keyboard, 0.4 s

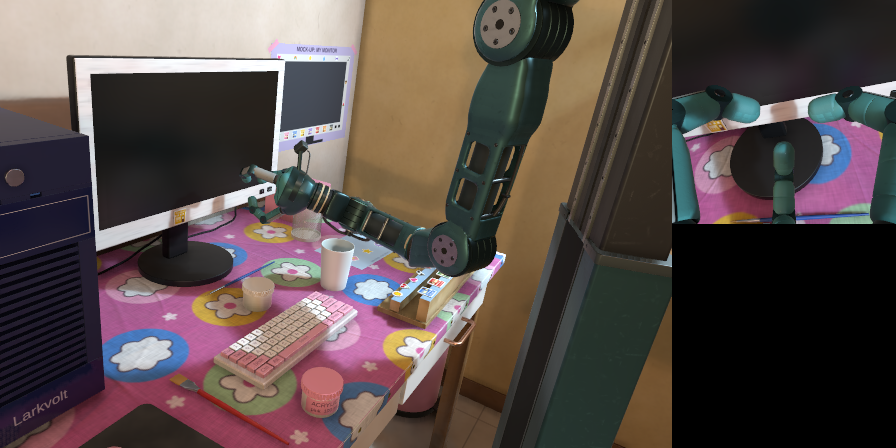R -147 341 1055, -86 14 49, 44 69 58, 42, tips 0 -30 136, 26 15 137, -25 14 137. Base. Camera 548, 4 36 93, 99 -11 0

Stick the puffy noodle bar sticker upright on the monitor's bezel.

> d101 f12 w49 k10 e3 l4
